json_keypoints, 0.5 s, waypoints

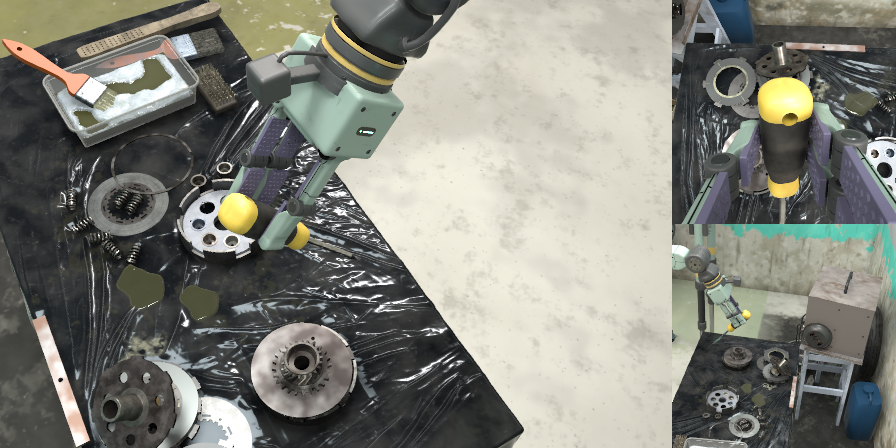R 617 411 746, -3 55 -83, 100 3 -2, 33. Camera 290 554 1226, 49 -32 -81, -50 -86 4
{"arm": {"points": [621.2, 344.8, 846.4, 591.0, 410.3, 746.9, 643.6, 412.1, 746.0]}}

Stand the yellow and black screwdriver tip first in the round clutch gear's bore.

{"arm": {"points": [585.0, 300.8, 832.7, 566.0, 403.4, 772.5, 586.3, 405.0, 772.3]}}
